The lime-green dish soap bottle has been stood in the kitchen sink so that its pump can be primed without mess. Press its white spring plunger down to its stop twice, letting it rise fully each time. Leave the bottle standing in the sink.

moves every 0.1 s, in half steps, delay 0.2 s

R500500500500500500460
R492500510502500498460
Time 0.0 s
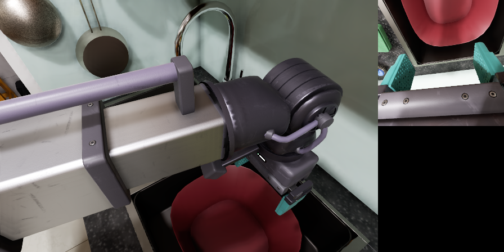C548 R532591295500600500449500586094e509543286

R479500528504500493460
R464498553507500487500
R449498575510500484460
R440496585513500480460
R437494589513500478460
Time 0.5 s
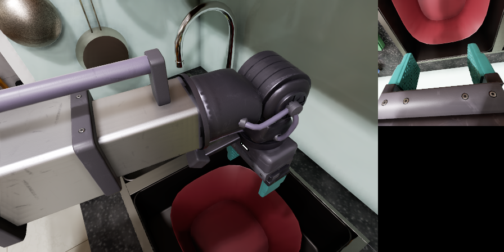C548 R527591302506600503449500586072e503543289

R437492589515500479460
R437490590515500481460
R437488589515500481460
R437486590513498480500
R437486590513498478500
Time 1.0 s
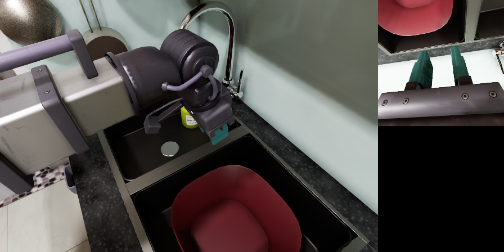C548 R509589328526595515449500586023e477543305

R439484591515500479500
R439482591515500479500
R441480591515500481500
R440478593515498481500
R440476593513498480500
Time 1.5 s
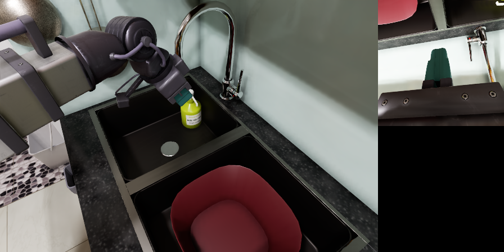C548 R494585351543586525449501586000e457543319

R442480594510500484500
R442488596507500489500
R444496594
R448498595
R453498594
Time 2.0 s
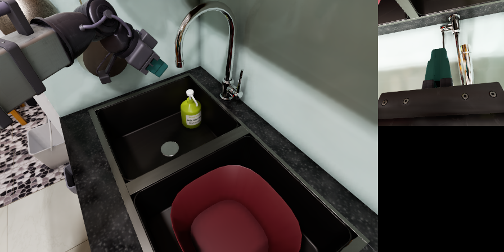C548 R479581375553579531449501586000e442543337

R457500585
R466500570
R474500554
R484500533
hold
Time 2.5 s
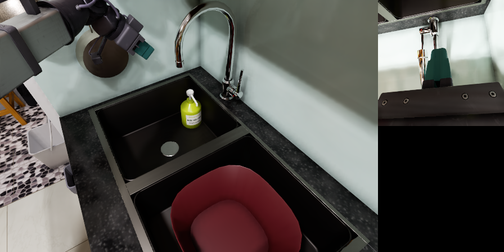C548 R469581394553579531449501586000e436543354

R500500502
hold
hold
R500502500
R500506500
R500516500e500516498
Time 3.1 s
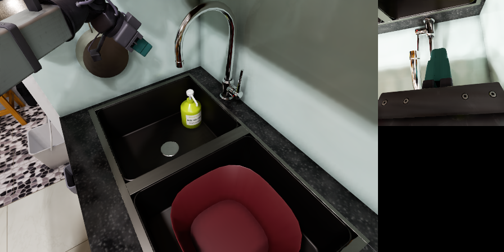C548 R468581397553579531449501586000e435543358

R500528500e500528498
R500540500e500538498
R500548500e502544498
R500556500e504546501
R500558500502500500500e506546501
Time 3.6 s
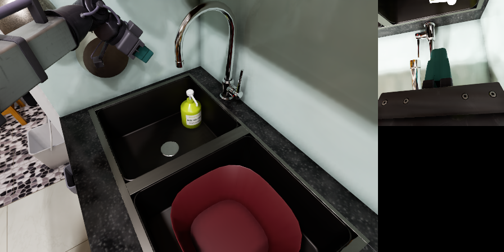C548 R468589397553579531449500586000e435550358

R500558500e504546501
R500558500e502546500
R500556500e502546500
R500554500e500546500
R500554500e500546500
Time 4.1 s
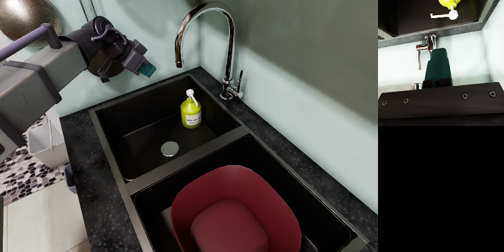C548 R468602397551580531449500586000e435563358

R500556500e502546502
R500556500e502546502
R500556500e502546502
R500554500e500546500
R500554500e500546500
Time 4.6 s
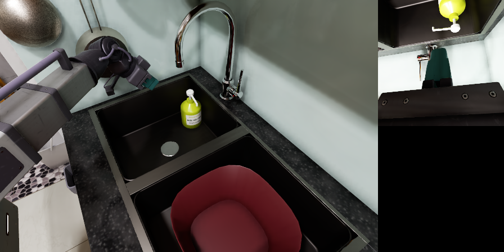C548 R468614397551580531449500586000e435575358

R500556500e500546502
R500556500e500546502
R500554500e500546500
R500552500e500546500
R500546500e496546499
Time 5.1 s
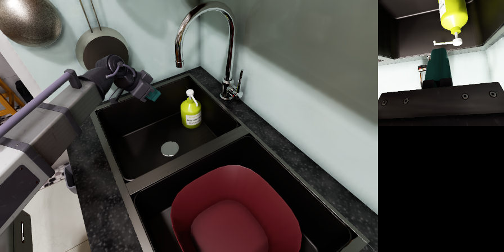C548 R468627397552580531449500586000e435588358

R500534500e497538497
R500520500e498522500
hold
hold
R515500516
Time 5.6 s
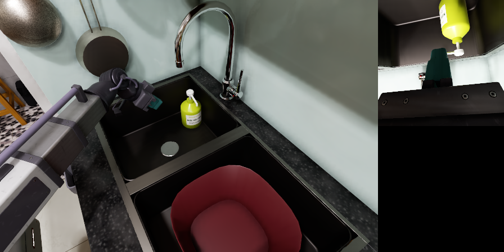C548 R468634397553579532449500586000e435596357

R535500534
R557502558
R570500571
R579500579
R581500579
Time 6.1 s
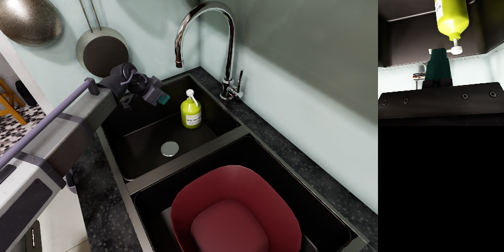C548 R478634407553579532449500586000e444596368

R574500574
R565500566
R552500552
R538500539
R518498520
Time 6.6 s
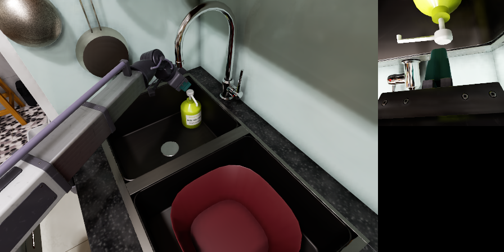C548 R496634425552579532449500586000e461596387

hold
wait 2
R500500500
R500506500
R500518500e500518500
R500534500e500534500
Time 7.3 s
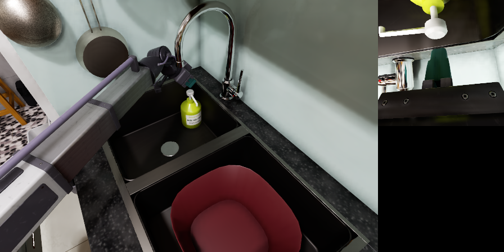C548 R499634427553579532449500586000e463596389

R500542500e500542500
R500538500e500538500
R500524500e500524500
hold
hold
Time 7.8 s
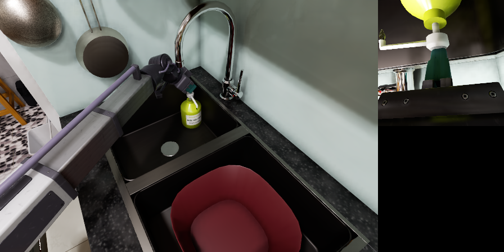C548 R499642427553578532449500586000e463604389

R500506500498500502500
hold
hold
hold
hold
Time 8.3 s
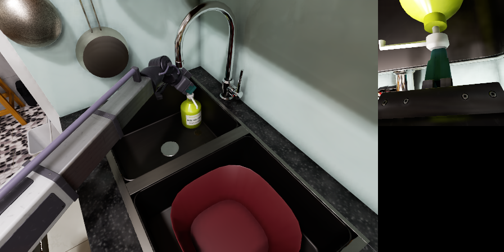C548 R499642427554578533448500586000e463604389

hold
R500504500
R500496500e502490500
R500482500e502476500
R500470500e502468502
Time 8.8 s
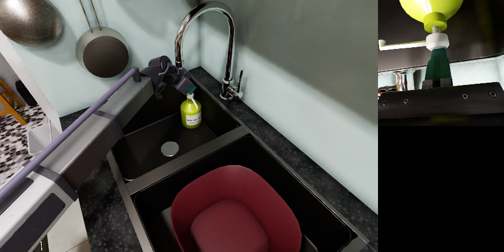C548 R499642427554578533448500586000e463604389

R500474500e502472502
hold
hold
hold
hold
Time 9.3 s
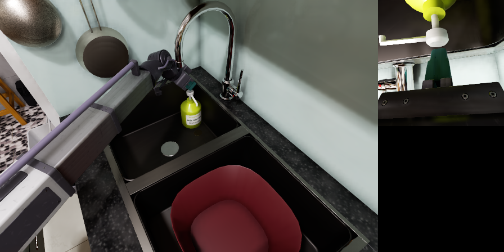C548 R499637427553579532449500586000e463599389

hold
R500506500
R500518500e500518500
R500530500e500530500
R500530500e500530500
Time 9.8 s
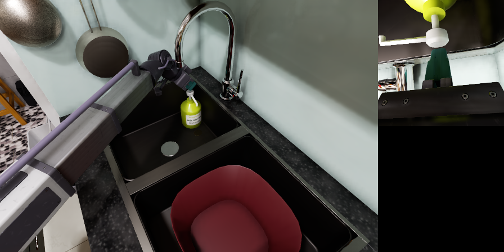C548 R499638427553579532449500586000e463600389

R500520500e500518500
hold
R502506502
hold
hold
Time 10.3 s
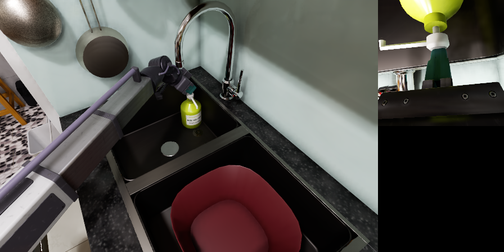C548 R498642427554578533448500586000e463604389

hold
hold
hold
hold
R502500500e502494500
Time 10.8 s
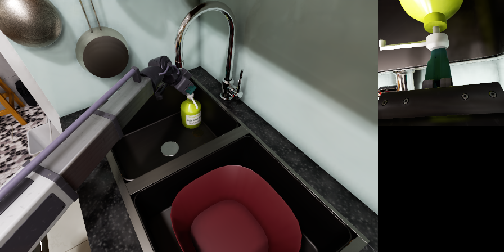C548 R498642427554578533448500586000e463604389

R502486500e502480500
R500466500e502464500
R500450500e500454500
R500446500e498450500
R500450500e500452502
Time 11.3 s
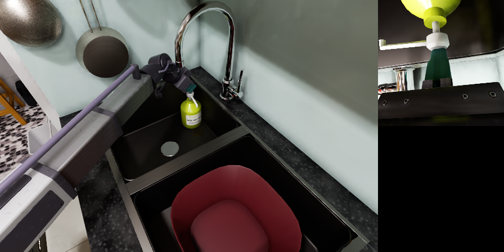C548 R499638427553579532448500586000e463598389

R500464502e502462502
R500482500e502480502
hold
hold
hold
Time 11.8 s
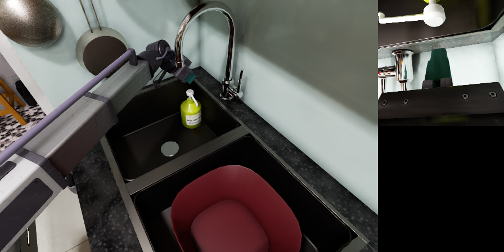C548 R498629427553579532449500586000e463590389

hold
R488500489500500500540
R475500474500500500540
R459500456500500500540
R449500444500500500540
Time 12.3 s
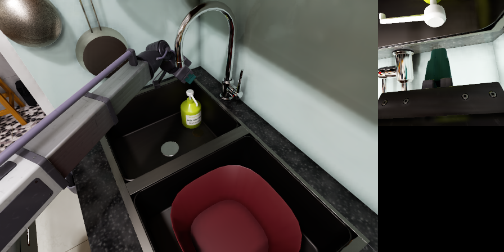C548 R497629426553579532449500586000e461591387

R444500438500500500540
R444500436500500500540
R444500438500500500540
R446500441500500500540
R449500444500500500540
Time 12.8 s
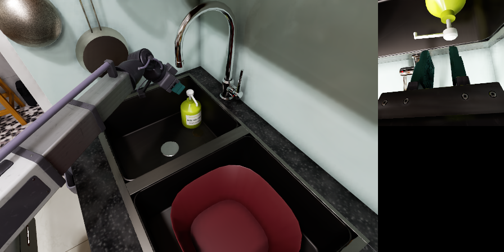C548 R485629413553578532448500586032e450591374

R454502449498500502540
R462502461498500502535
R475500472
R487500485
hold
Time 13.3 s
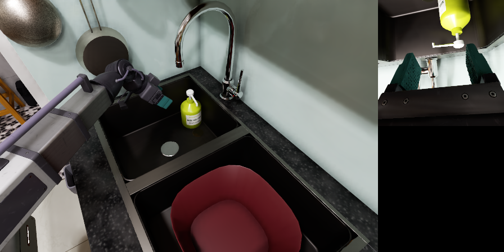C548 R472629398553579532448500586081e438591359

hold
hold
hold
hold
hold
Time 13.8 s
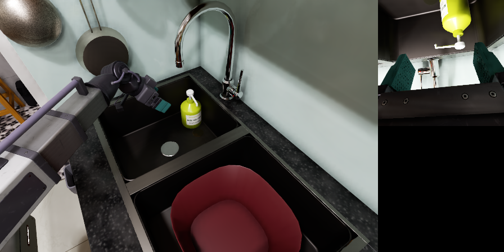C548 R471629397553579532448500586094e437591358

hold
hold
hold
hold
hold
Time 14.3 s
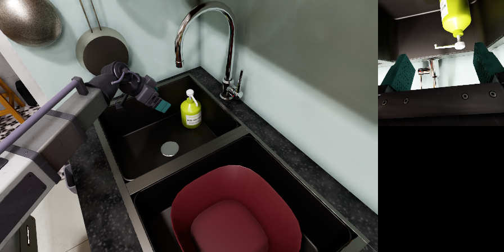C548 R471629397553579532448500586094e437591358

hold
hold
hold
hold
hold
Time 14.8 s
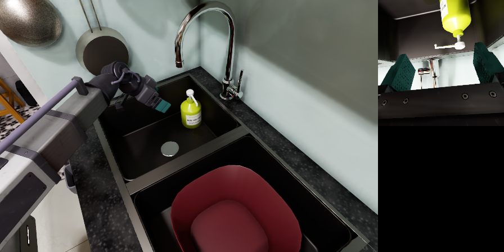C548 R471629397553579532448500586094e437591358

hold
hold
hold
hold
hold
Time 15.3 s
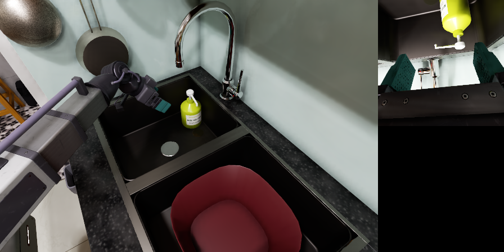C548 R471629397553579532448500586094e437591358

done
